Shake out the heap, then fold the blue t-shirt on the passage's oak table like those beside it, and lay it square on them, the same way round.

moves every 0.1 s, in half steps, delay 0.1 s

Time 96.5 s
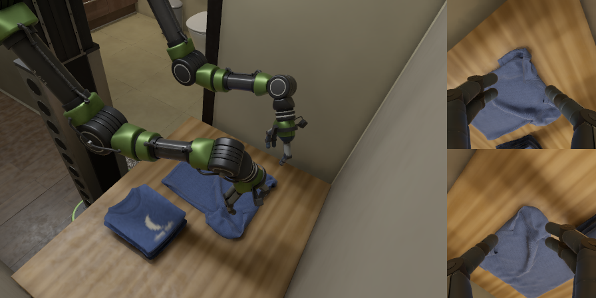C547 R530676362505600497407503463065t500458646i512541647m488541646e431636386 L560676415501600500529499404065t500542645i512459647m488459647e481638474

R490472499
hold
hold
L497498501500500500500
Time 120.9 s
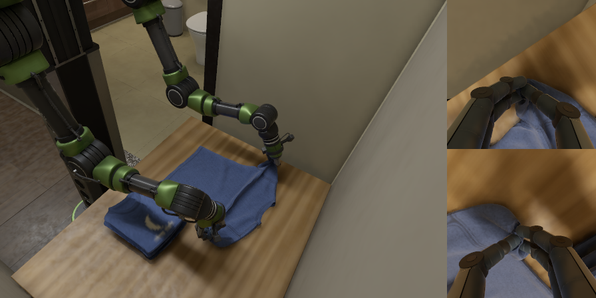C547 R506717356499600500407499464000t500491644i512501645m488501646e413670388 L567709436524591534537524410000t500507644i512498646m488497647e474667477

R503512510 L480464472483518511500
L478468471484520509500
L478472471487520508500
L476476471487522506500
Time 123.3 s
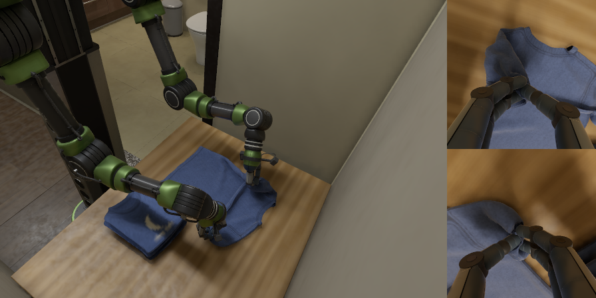C547 R507719358499600500407499464000t500491644i512501645m488501646e413670389 L542705400517598490462497408000t500506644i512498646m488497647e471667473

L478536473503516499500
L478540473503516499500
L479542474503516497500
L481542476503516499500
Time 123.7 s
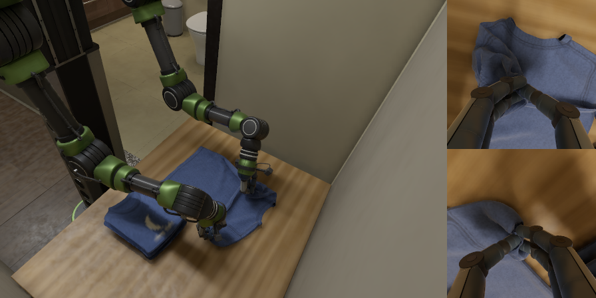C547 R507719358499600500407499464000t500491644i512501645m488501646e413670389 L539712395517598490454499411000t500506644i512498646m488497647e471667471

L486530485501512498500
hold
hold
hold
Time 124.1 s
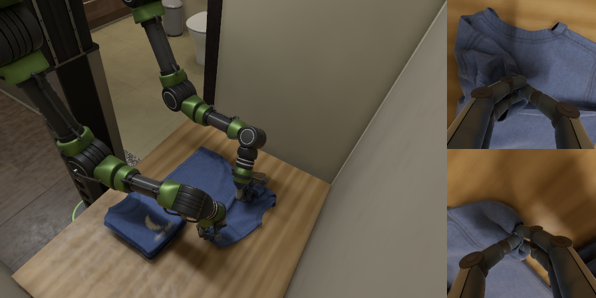C547 R507719358499600500407499464000t500491644i512501645m488501646e413670389 L537716393517598490448500414000t500506644i512498646m488497647e471666470

hold
L498500499494500504500
L498500499487500508500
L498502499481500512500
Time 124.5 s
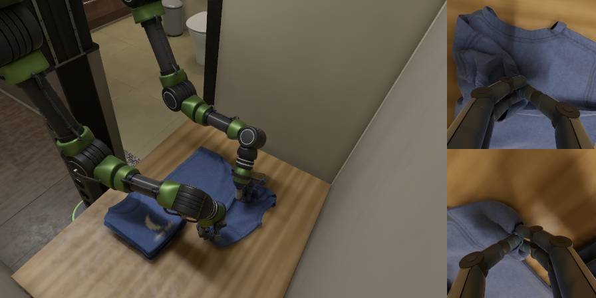C547 R507719358499600500407499464000t500491644i512501645m488501646e413670389 L537717392516598488448498415000t500506644i512498646m488497647e471666470

L498502499478500514500
L498502499476500515500
L500502500476500515500
L498502499478500516500
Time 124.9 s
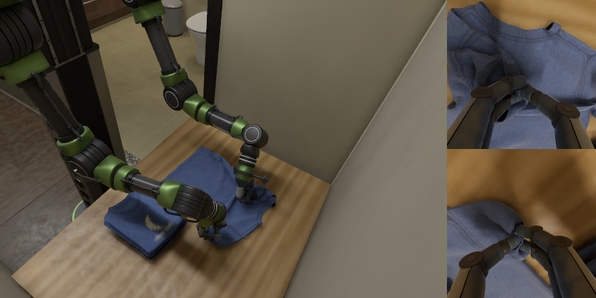C547 R507719358499600500407499464000t500491644i512501645m488501646e413670389 L537717392509597476449484416000t500506644i512498646m488497647e472667472

L498502499478500514500
L498500499484500509500
hold
hold
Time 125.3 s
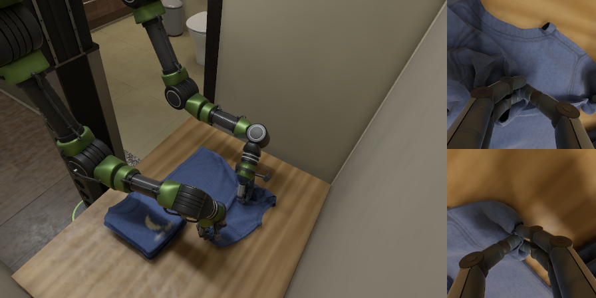C547 R507719358499600500407499464000t500491644i512501645m488501646e413670389 L537718391502594465451471418000t500506644i512498646m488497647e473667474

L497500501
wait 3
Lm500527483
Lt500479487i500514490m500517489
Lt500499497i500496498m500498497
Lt500514502i500483501m500484500
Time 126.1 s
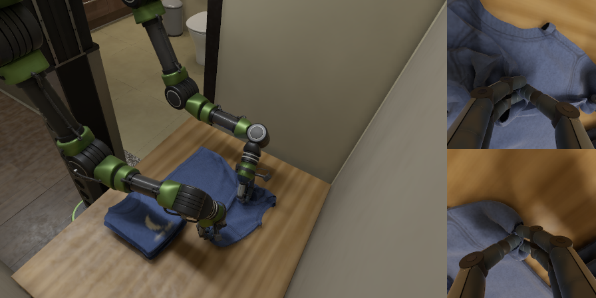C547 R507719358499600500407499464000t500491644i512501645m488501646e413670389 L537718391502594465451470418000t500506644i512498646m488496647e473667474

Lt500518502i500481501m500483500
Lt500517503i500484502m500484501
Lt500507501i500493501m500493501
Lt500501500m500498500
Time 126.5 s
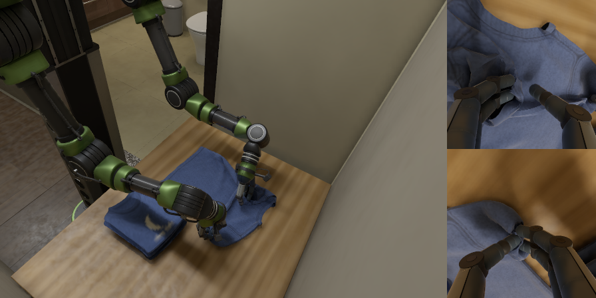C547 R507719358499600500407499464000t500491644i512501645m488501646e413670389 L537718391501594465451470418027t500523646i512479647m488479646e473667474

Li500501500m500501500
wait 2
L499472504t500508500i500491500m500491500
L500448506500498500500t500517500i500483500m500483500
L503430510503496499500t500523500i500476500m500476500
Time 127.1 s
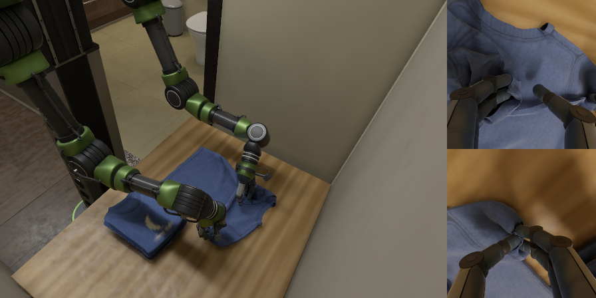C547 R507719358499600500407499464000t500491644i512501645m488501646e413670389 L537714392502594465451470418042t500530646i512471647m488471647e473667475

L506428515506492500500t500518500i500481500m500481500
L511430523511488499500i500489499
L516434533515482501500
L523438544517478500500
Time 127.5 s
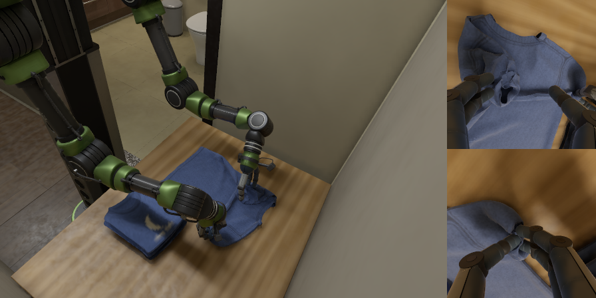C547 R507719358499600500407499464000t500491644i512501645m488501646e413670389 L538705394503595469455473415077t500548646i512454647m488453647e473667475

L526442553517478500500i500499500
L529448557517476500500
L530454559519476500500
L530462555516474501500
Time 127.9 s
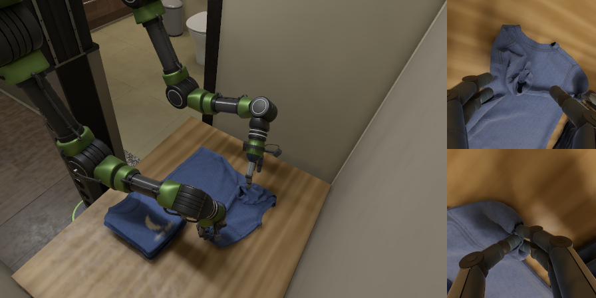C547 R507719358499600500407499464000t500491644i512501645m488501646e413670389 L543696403507597478466482408078t500548646i512453647m488453647e474667476

L529468552514472503500
L527472550510470501500
L526476547508470503500
L526480547508468503500
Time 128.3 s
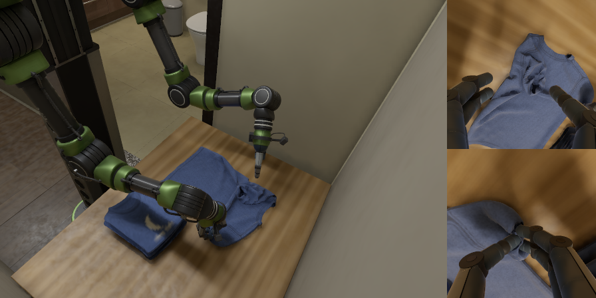C547 R507719358499600500407499464000t500491644i512501645m488501646e413670389 L548691411508599487482489402078t500548646i512452647m488453647e475666476

L526482547508468503500
L526486547508468503500
L525490545508470501500
L519492532506478500500
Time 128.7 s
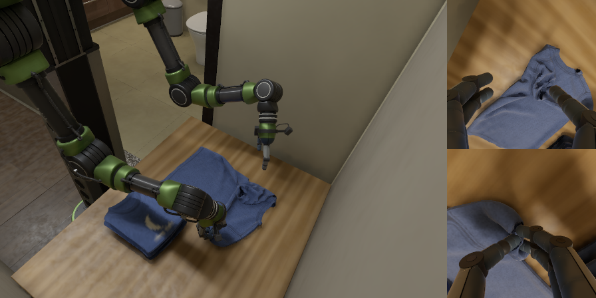C547 R507719358499600500407499464000t500491644i512501645m488501646e413670389 L552688419508599492500492400078t500548646i512452647m488453647e476666478

hold
hold
hold
hold
L483500481499494502500t500496500i500504500m500504500
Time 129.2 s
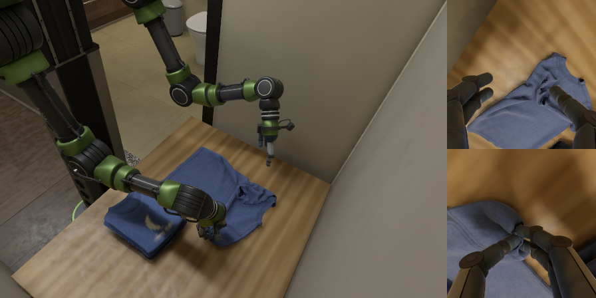C547 R507719358499600500407499464000t500491644i512501645m488501646e413670389 L554687422509600495507495400078t500548646i512452647m488453647e477666479

L467502461501488503500t500495500i500505500m500505500
L455506446502484505500t500496500i500503500m500503500
L451508441502482505500t500485498i500511499m500511499
L451512441501480504500t500495500i500504500m500504500
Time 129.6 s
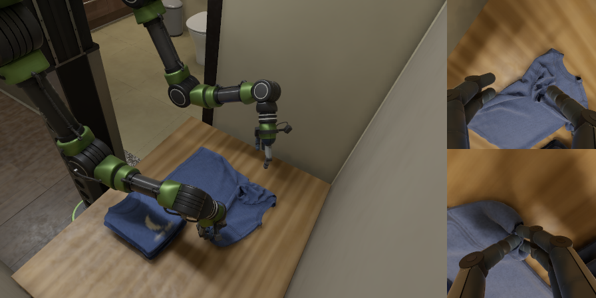C547 R507719358499600500407499464000t500491644i512501645m488501646e413670389 L551688417508600496512495401071t500544646i512456647m488456647e475667477

L452514443501480504500t500503500i500499500m500499500
L453518446501480504500
L454520448502482505500
L456524449502482505500i500499500
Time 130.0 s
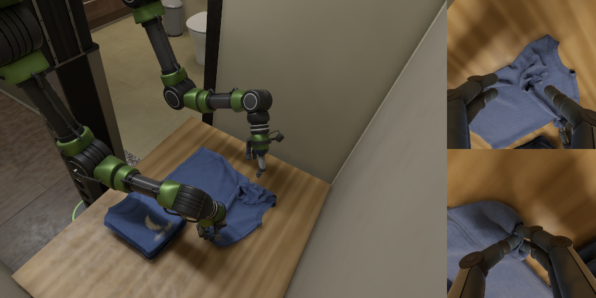C547 R507719358499600500407499464000t500491643i512501645m488501646e413670389 L542691407505600498525497403067t500543645i512458646m488458647e470667473

L458524451501482504500
L459526454501480504500
L459526454501480504500
L460528457501482504500
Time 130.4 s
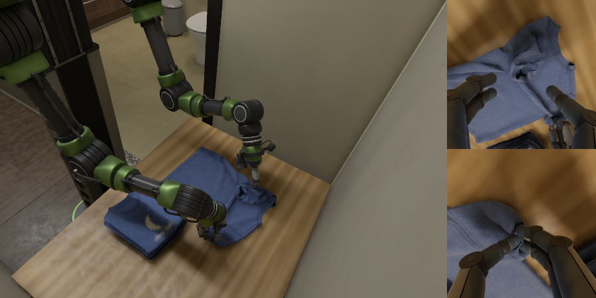C547 R507719358499600500407499464000t500491643i512501645m488501646e413670389 L535695399502600499535499406068t500543645i512458646m488458646e467668471

L458532456501484503500
L458538456499486502500
L458544456500486500500
L461550461500486500500
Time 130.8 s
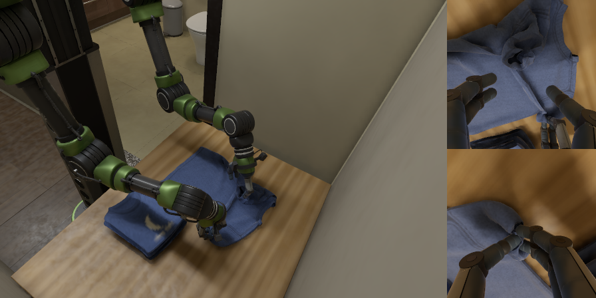C547 R507719358499600500407499464000t500491643i512501645m488501646e413670389 L529701391500600500543500410068t500543645i512458646m488458646e465668469

L465556467500486500500
L474558476498490499500
L484562486498492499500
L493566495
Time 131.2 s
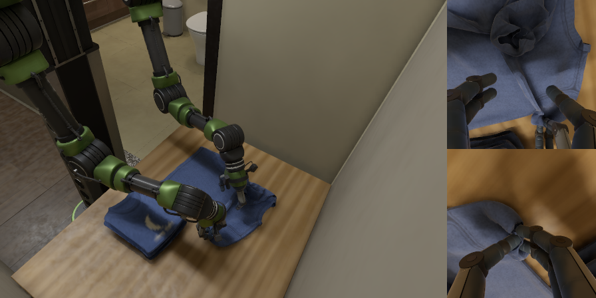C547 R507719358499600500407499464000t500491643i512501645m488501646e413670389 L524710386500600500550500413068t500543645i512458646m488458646e462669468

L496566501
L497546501
L497524501
hold
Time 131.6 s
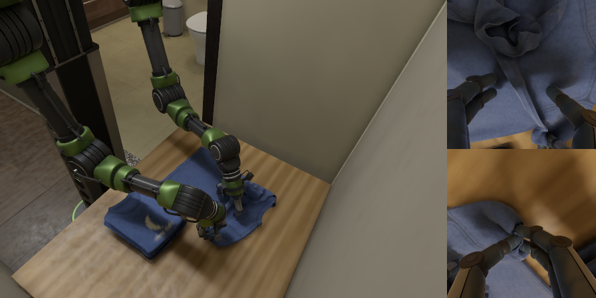C547 R507719358499600500407499464000t500491643i512501645m488501646e413670389 L523719385500600500551500414068t500543645i512458646m488458646e461669469

hold
L499500502
hold
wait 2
L497500501
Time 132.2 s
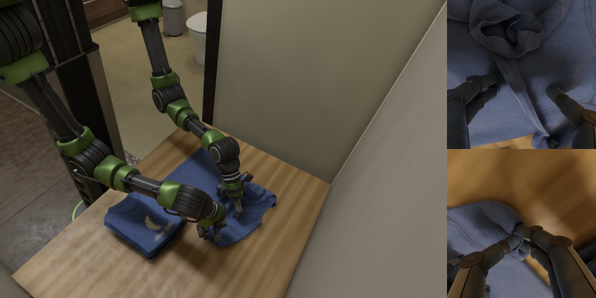C547 R507719358499600500407499464000t500491643i512501645m488501646e413670389 L523721385500600500551500414068t500543645i512458646m488458646e461669469

hold
hold
L499500502
hold
L499500502
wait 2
L499502502502500501500
L499504502
L500504500
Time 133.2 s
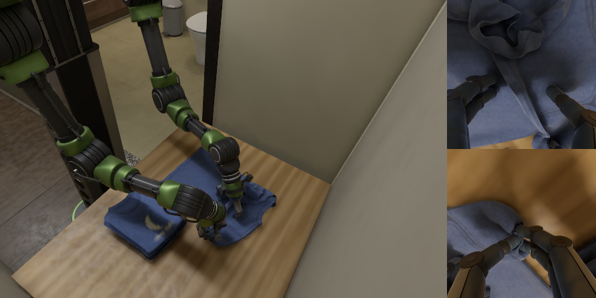C547 R507719358499600500407499464000t500491643i512501645m488501646e413670389 L523721385500600500551501414068t500543645i512458646m488458646e461669469

L498504499502500501500
hold
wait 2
L499498502
hold
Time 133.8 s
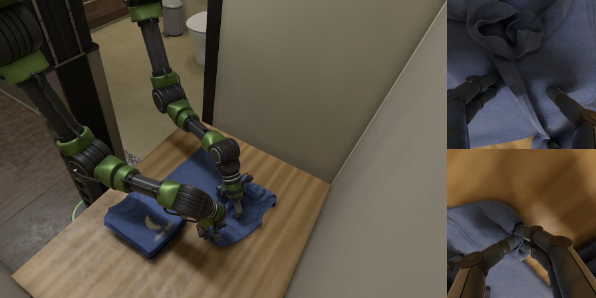C547 R507719358499600500407499464000t500491643i512501645m488501646e413670389 L523721385499600501551501414068t500543645i512458646m488457646e462669468

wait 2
Lt500503501i500498500m500498500
Lt500513500i500489500m500490500
Lt500524499i500481500m500481500
Lt500530497i500478500m500478500
Lt500525496
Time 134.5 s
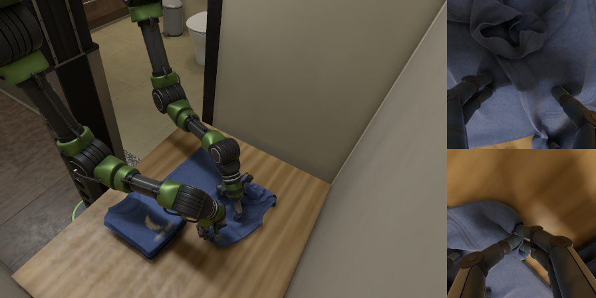C547 R507719358499600500407499464000t500491643i512501645m488501646e413670389 L523721385499600501551501414099t500561646i512444647m488444647e462669468

Lt500517496
Lt500508498
Lt500501500i500499500
Lt500487505i500505501m500505501
